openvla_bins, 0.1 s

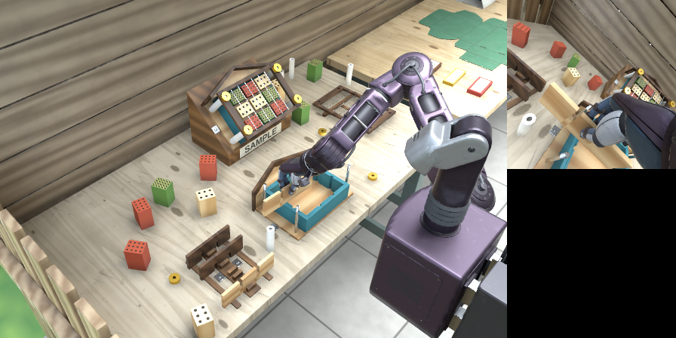R 96 53 1299, 0 74 67, -71 -47 52, 2, tips 16 34 105, 23 48 105, 3 47 105, -9 35 47, -18 34 43. Base. Camera 1076, 0 -74 -67

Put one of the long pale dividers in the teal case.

140 119 138 128 128 128 0 128 128 128 129 130 129 128 128 128 128 129 128 128 128 128 128 128 128
